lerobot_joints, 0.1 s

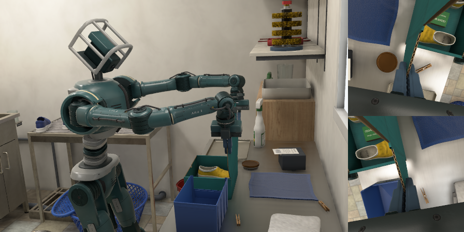R joints 89 23 -76 47 93 -93 -65, 626 -177 1110, 1 25 -97, 100 -1 1, 2. L joints 96 23 -93 47 108 -86 -65, 626 181 1109, 1 -25 -97, -100 -2 -1, 2. Torso joints 489. Base. Camera 805 -1575 1598, -26 94 -24, 97 25 -6
{"right_j1.pos": 89.2, "right_j2.pos": 22.5, "right_j3.pos": -76.0, "right_j4.pos": 47.0, "right_j5.pos": 93.1, "right_j6.pos": -92.7, "right_j7.pos": -64.6, "right_grip.pos": 2, "left_j1.pos": 95.9, "left_j2.pos": 23.4, "left_j3.pos": -93.5, "left_j4.pos": 46.8, "left_j5.pos": 107.8, "left_j6.pos": -86.5, "left_j7.pos": -65.5, "left_grip.pos": 2, "t1.pos": 489.4, "forward.pos": 0.0, "left.pos": 0.0, "turn_left.pos": 0.0}

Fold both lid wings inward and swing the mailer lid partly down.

{"right_j1.pos": 88.2, "right_j2.pos": 26.6, "right_j3.pos": -75.5, "right_j4.pos": 55.7, "right_j5.pos": 92.0, "right_j6.pos": -90.2, "right_j7.pos": -52.4, "right_grip.pos": 2, "left_j1.pos": 96.3, "left_j2.pos": 26.9, "left_j3.pos": -93.7, "left_j4.pos": 54.3, "left_j5.pos": 106.7, "left_j6.pos": -83.6, "left_j7.pos": -53.8, "left_grip.pos": 1, "t1.pos": 489.3, "forward.pos": 0.0, "left.pos": 0.0, "turn_left.pos": 0.0}
